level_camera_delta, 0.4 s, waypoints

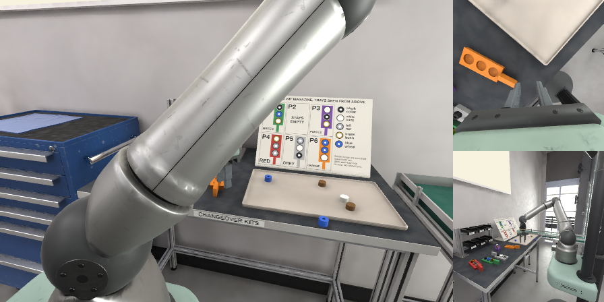R -4 313 607, 7 100 4, 51 0 -86, 32. Base. Camera 385, 0 35 94, 100 -1 0

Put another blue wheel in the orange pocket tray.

R653501441502523494500 B500500500
